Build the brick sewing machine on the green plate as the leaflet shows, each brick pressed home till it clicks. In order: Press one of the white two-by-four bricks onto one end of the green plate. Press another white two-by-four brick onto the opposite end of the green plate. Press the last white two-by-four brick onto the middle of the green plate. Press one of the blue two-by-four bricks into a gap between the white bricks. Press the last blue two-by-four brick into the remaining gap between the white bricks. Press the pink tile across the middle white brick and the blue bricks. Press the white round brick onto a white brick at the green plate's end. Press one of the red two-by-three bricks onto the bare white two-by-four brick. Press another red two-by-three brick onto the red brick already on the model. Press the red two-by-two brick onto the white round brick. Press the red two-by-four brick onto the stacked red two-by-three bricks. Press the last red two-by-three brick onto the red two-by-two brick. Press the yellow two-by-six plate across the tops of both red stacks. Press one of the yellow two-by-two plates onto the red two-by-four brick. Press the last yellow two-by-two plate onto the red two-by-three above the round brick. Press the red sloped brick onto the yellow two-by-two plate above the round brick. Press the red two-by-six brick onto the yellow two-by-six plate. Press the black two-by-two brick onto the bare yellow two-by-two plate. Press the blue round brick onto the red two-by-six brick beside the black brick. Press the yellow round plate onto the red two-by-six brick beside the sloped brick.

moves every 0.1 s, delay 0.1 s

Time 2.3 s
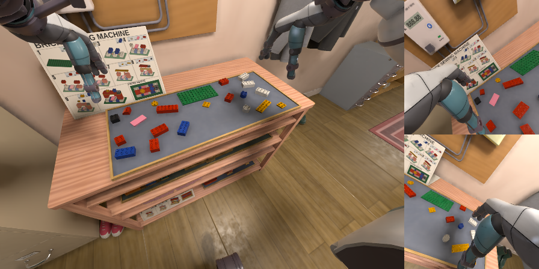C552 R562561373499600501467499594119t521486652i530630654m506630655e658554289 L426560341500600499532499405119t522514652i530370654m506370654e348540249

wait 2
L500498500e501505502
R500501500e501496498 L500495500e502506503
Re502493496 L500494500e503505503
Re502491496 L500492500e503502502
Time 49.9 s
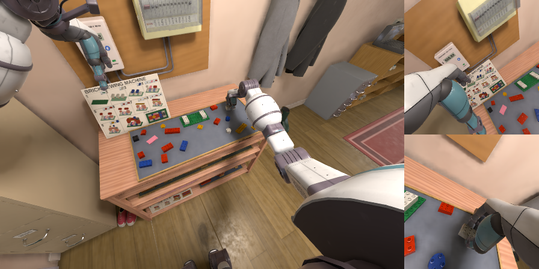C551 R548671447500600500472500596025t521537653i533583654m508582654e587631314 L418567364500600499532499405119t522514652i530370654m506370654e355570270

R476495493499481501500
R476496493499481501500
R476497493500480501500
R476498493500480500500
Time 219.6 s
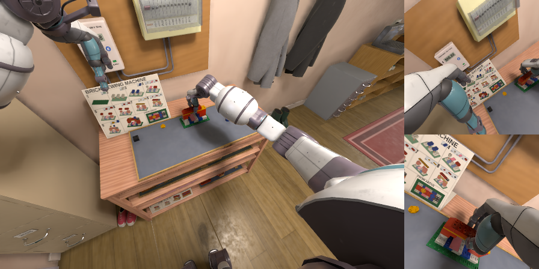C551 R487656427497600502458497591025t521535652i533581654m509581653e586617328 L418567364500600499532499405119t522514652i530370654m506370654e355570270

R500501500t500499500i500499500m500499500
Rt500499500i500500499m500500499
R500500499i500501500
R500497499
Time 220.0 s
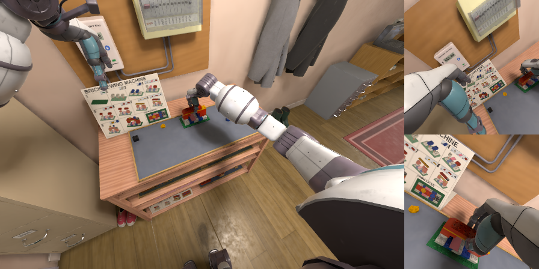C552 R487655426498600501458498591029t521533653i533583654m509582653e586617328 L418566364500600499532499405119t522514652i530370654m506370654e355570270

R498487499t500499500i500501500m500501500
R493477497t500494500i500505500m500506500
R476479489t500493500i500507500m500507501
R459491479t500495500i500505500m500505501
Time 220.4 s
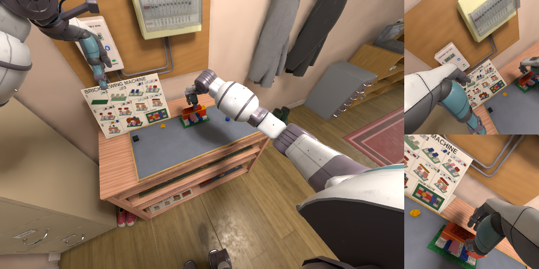C552 R482648425498600502458498591039t521528653i533587654m509587653e583616329 L418566364500600499532499405119t522514652i530370654m506370654e355569270

R450502475499499499500m500502501
R449507475i500500501e468507503
R449510476t500500501
R450511476500499500500
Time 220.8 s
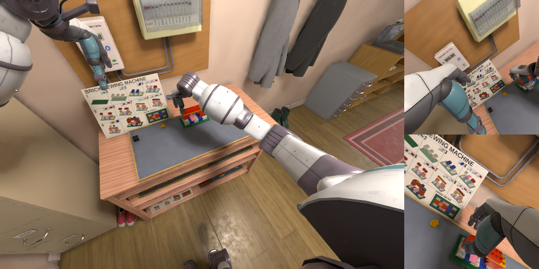C552 R461650414499600501457499590043t521526653i533589655m509589654e570619331 L418567364500600499532499405119t522514652i530370654m506370654e356570270

R450512475
R450512475
R450512475e463506497
R451512476500499499500
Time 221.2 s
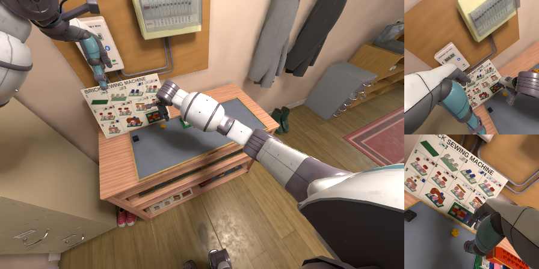C551 R437655403499600501456499590042t521526654i533589655m509589654e554623329 L418566364500600499532499405119t522514652i530370654m506370654e355570270

R451511476
R450511475
R450511475
R451512476500499500500e460500492
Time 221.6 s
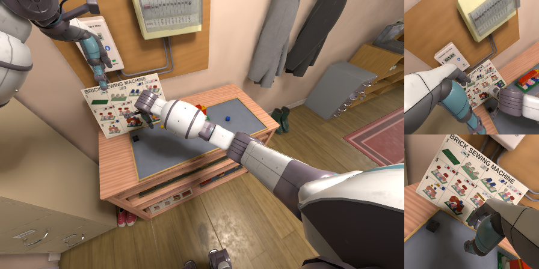C552 R418659393500600500456500590042t521526654i533589655m509589654e536625326 L418567364500600499532499405119t522514652i530370654m506370654e355570270

R452515477e461499491
R454518478e463500489
R467522483
R481521490
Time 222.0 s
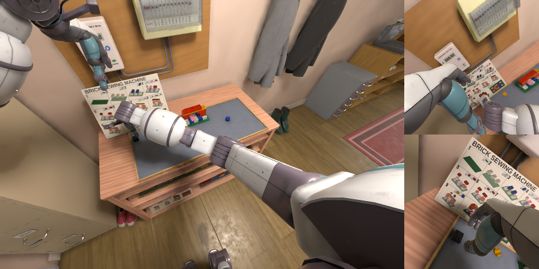C551 R399667384500600500455500589042t521526654i533589655m509589654e521624322 L418567364500600499532499405119t522514652i530370654m506370654e356570270

R493514496
hold
hold
hold
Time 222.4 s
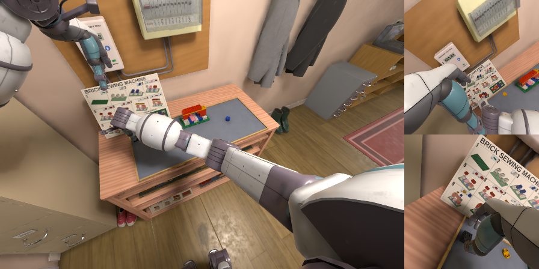C552 R398670384500600500455499589042t521526654i533589655m509589654e519625320 L418567364500600499532499405119t522514652i530370654m506370654e355570270

R500507502
R501513504499500500500
R501516503
R500514501t500502500i500498500m500499501
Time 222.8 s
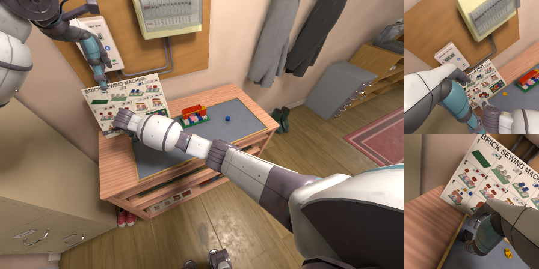C552 R398675385500600499455500589042t521527654i533589655m509589654e519626320 L418567364500600499532499405119t522514652i530370654m506370654e355570270

R500511499t500504499m500499500
R501508499t501509498i500495499m500496499
Rt500501500i500499500m500498500
hold
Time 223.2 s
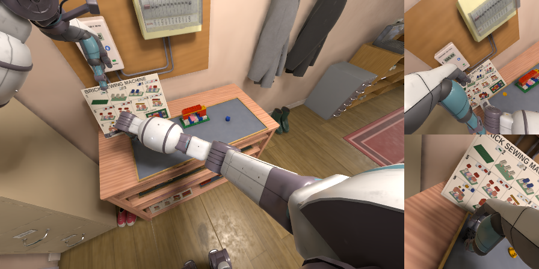C551 R398677384500600500455500589034t522531653i533586655m509587654e518627319 L418567364500600499532499405119t522514652i530370654m506370654e355570270

Rt500498501i500499500
Rt500503500i500495500m500496500
Rt500505500i500494500m500495500
Rt500505500i500495500m500495500
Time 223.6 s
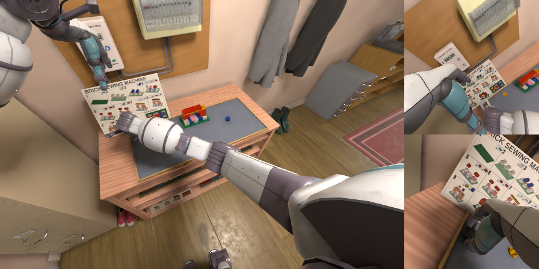C552 R398678384500600500455500589030t521533653i533582655m509583655e519627319 L418567364500600499532499405119t522514652i530370654m506370654e355570270

Rt500499500i500499500m500495500
Rt501506499i500496499m500497499
Rt502520494i499490497m499491496
Rt503534489i498484495m499487494
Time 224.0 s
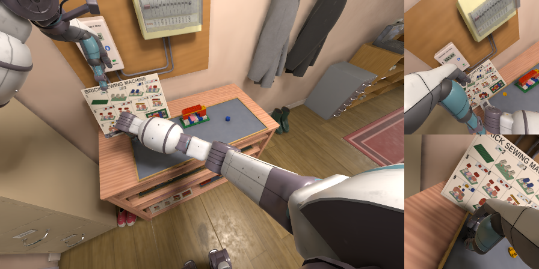C552 R398678384500600500455500589026t522534653i534580655m509581654e519627319 L418567364500600499532499405119t522514652i530370654m506370654e355570270

R500499501t503536487i498483494m499485493
R504489502i498481494m499484493
R510478505t504535487
R524473512e523495513
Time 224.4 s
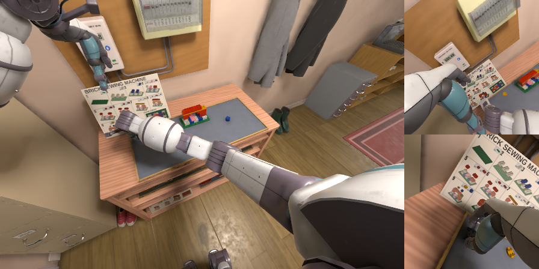C552 R401671386500600500455500589025t521535653i534580655m509581654e521626320 L418567364500600499532499405119t522514652i530370654m506370654e356570270

R537474518i497482494e533495515
R546478522500501500500e539497514
R547480523
R548483523
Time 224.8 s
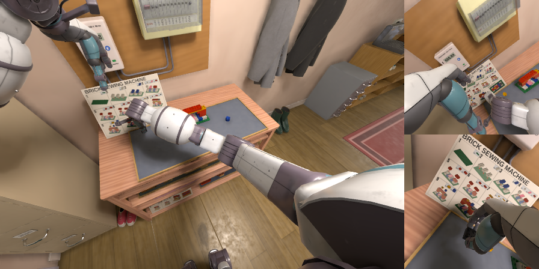C552 R418663394499600500456499590025t521535653i534580655m509581654e536625326 L418567364500600499532499405119t522514652i530370654m506370654e355570270

R547482523
R547483522499501499500
R547483523e536491509
R547483523e537489509
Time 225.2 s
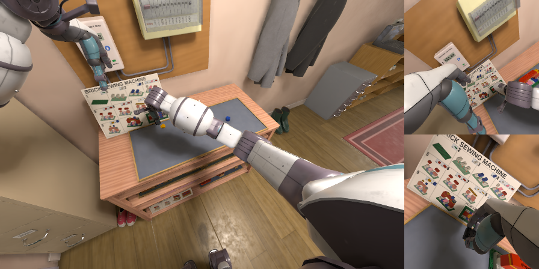C551 R441654405500600500456500590025t521535653i534580655m509581654e552623329 L418567364500600499532499405119t522514652i530370654m506370654e355570270

R548483523e536489507
R548484523e535490505
R547483523500501500500e533489505
R547483523e532488505
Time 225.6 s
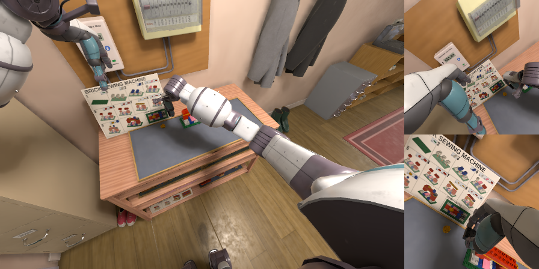C552 R461647414500600500457500590025t521535653i534580655m509581654e567619332 L418567364500600499532499405119t522514652i530370654m506370654e355570270

R547482523500501499500
R547482523
R547483523
R548485523
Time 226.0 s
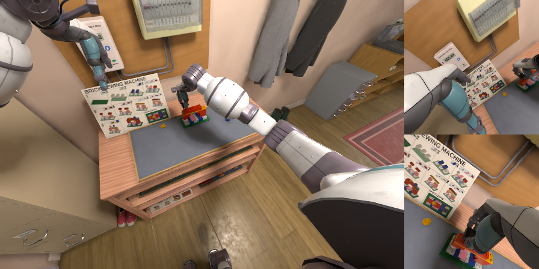C552 R481640424500600500457500591025t521535653i534580655m509581654e580613333 L418567364500600499532499405119t522514652i530370654m506370654e355570270

R548489523500501500500
R546501522
R541514519e523495495
R526524512500501499500e514500494
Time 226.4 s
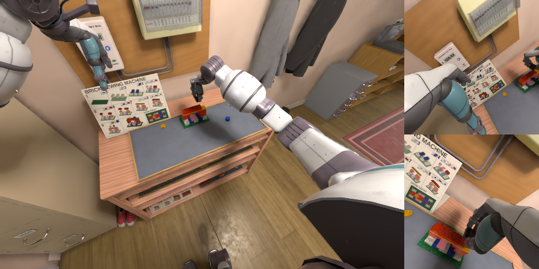C551 R500642433500600500458500591025t521535653i534580655m509581654e591610331 L418567364500600499532499405119t522514652i530370654m506370654e355570270

R511525506
R501517501500500500500
hold
hold
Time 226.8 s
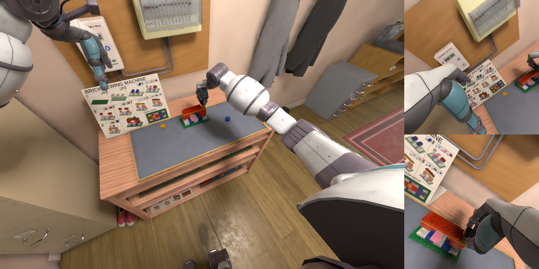C552 R501647433501600500459501591025t521535653i534580655m509581654e593611330 L418567364500600499532499405119t522514652i530370654m506370654e356570270

hold
R502503500499502502500
R504506500499503504500
R503509500499502503500
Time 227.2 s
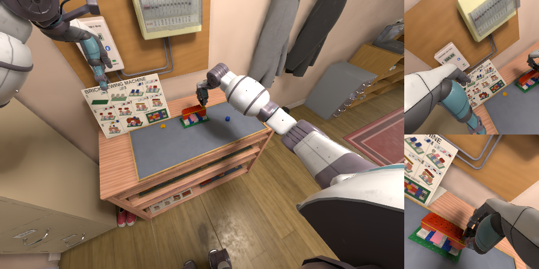C552 R502648433498600499461500592025t521535653i534580655m509581654e593612329 L418567364500600499532499405119t522514652i530370654m506370654e355570270

R501510499
R499510500
R499511500
R500508499
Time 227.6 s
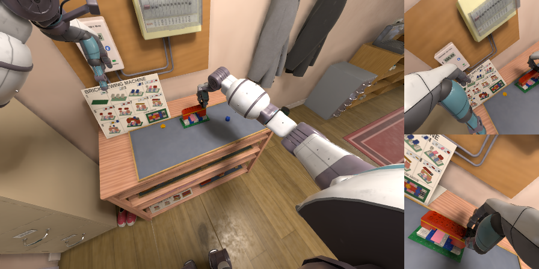C552 R502653433497600498461500592025t521535653i534580655m509581654e593614328 L418567364500600499532499405119t522514652i530370654m506370654e355570270

R500505499
R500502500
R500502501
R500503501
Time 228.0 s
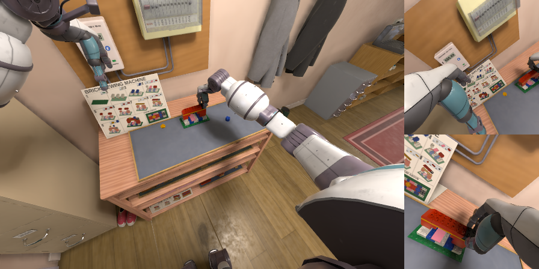C551 R502654433497600498461500592025t521535653i534580655m509581654e593614327 L418567364500600499532499405119t522514652i530370654m506370654e355570270

R499504500
R500508500
R500513500
R500516500
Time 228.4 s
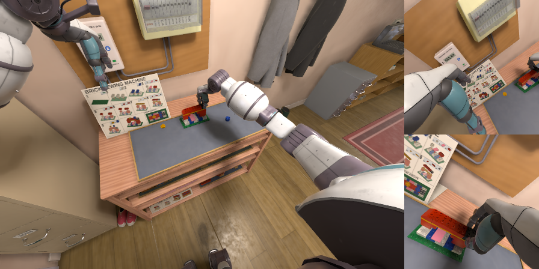C551 R502656434497600499461500592025t521535653i534580654m509581654e592615328 L418567365500600499532499405119t522514652i530370654m506370654e355570271

R500517500
hold
R500517500
hold
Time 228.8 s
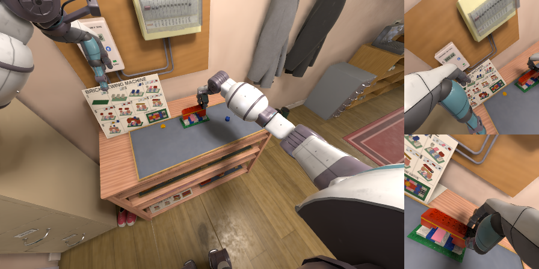C551 R502656434496600499461499592025t521535653i534580654m509581653e592615328 L418567365500600499532499405119t522514652i530370654m506370654e355570271

hold
R500509500t503527492i498486496m499488496
R500502500t501509498i499495499m500496499
R500501500t500499500i500499500m500499500
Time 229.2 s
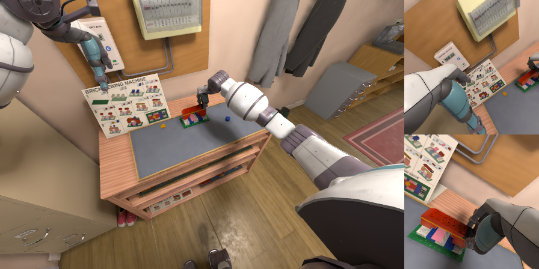C551 R502655433497600499461500592026t521534653i534580655m509581654e592615327 L418567364500600499532499405119t522514652i530370654m506370654e355570270

R500501500i500501500m500500499
R500500499t500500499m500501500
R500497499t500501500
R500486500t500499500i500501500m500501500
